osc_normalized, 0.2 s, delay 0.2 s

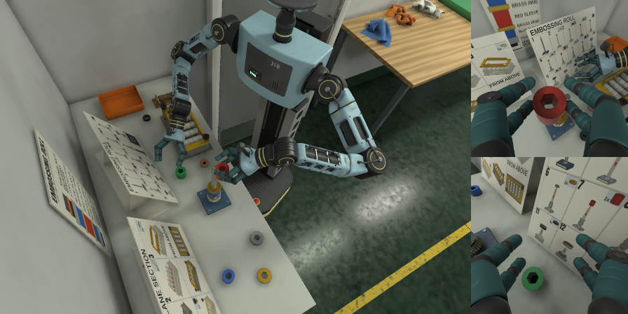R 517 -137 887, 74 38 -56, 46 -89 0, 70, tips 19 -43 131, 19 43 131, -19 43 131, -19 -43 131. L 491 115 1082, 51 -67 -54, -79 -61 0, 36, tips 19 26 131, 19 -26 131, -19 -28 131, -19 28 131. Base. Camera 872 422 1893, -46 -31 -83, -64 76 7

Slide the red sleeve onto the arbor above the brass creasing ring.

[0.001, -0.003, -0.001, 0.000, 0.000, 0.000, -0.26, 0.000, 0.000, 0.000, 0.000, 0.000, 0.000, 0.000, 0.000, 0.000, 0.000, 0.000, 0.000, 0.001, -0.040, -0.016, -0.008, -0.005, -0.009, 0.35, 0.000, 0.000, 0.000, 0.000, 0.000, 0.000, 0.000, 0.006, 0.000, 0.000, -0.006, 0.000, 0.000, 0.000, 0.000]
